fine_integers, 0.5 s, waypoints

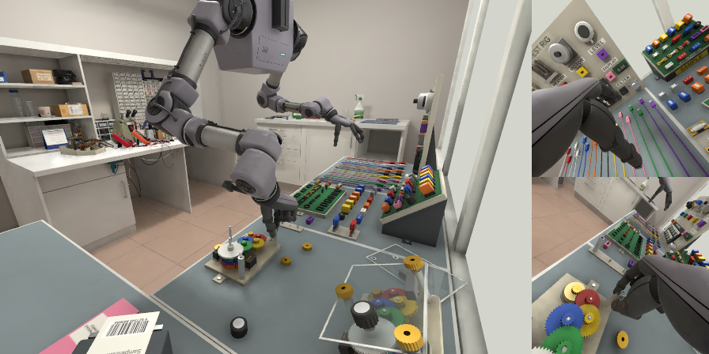R 291 -346 58, 0 3 -100, 0 100 3, 1, tips 15 35 125, 21 59 125, 5 45 63, -12 43 56, -28 40 51. L 290 320 190, 24 0 -97, -97 0 -24, 96, tips 15 12 123, 26 -105 124, 5 -106 125, -16 -106 122, -40 -102 103. Base. Camera 576 -824 391, -52 80 -31, 84 54 -1
29099,-34564,5792,-15,31393,546,125,1487,3527,12451,2145,5852,12536,500,4451,6305,-1181,4329,5586,-2781,4047,5101,28962,32010,18950,-20872,20955,-2530,9600,1501,1197,12309,2592,-10542,12444,500,-10619,12530,-1612,-10633,12168,-3972,-10202,10319,0,0,0

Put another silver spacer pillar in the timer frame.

29101,-34567,5792,-23,31382,518,629,1488,3092,12460,2158,6292,12548,500,4401,6369,-1167,4289,5584,-2762,4057,5102,28952,31995,18945,-20873,20960,-2532,9600,1500,1194,12310,2591,-10540,12445,500,-10616,12531,-1612,-10633,12168,-3972,-10201,10319,5,1,0
